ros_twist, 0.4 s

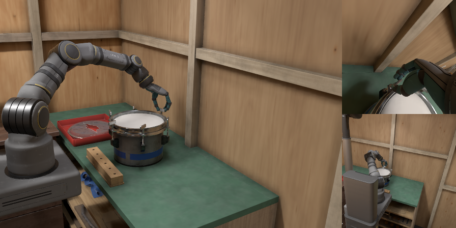R 615 188 178, 10 3 -99, 69 -72 5, 14, tips 6 27 103, 19 51 104, 6 57 105. Base. Camera -92 -998 618, 51 80 -32, 85 -53 2

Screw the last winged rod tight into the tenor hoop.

twist: {linear: {x: 0.001, y: 0.001, z: 0.000}, angular: {x: 0.00, y: 0.00, z: 0.00}}
gripper: {position: 0.000}
thumb: {thumb_x: 0.000, thumb_y: -0.012, thumb_z: 0.004}
index: {index_x: 0.000, index_y: 0.001, index_z: 0.000}
middle: {middle_x: 0.001, middle_y: 0.003, middle_z: 0.002}
cmd_vel: {linear: {x: 0.000, y: 0.000}, angular: {z: 0.000}}
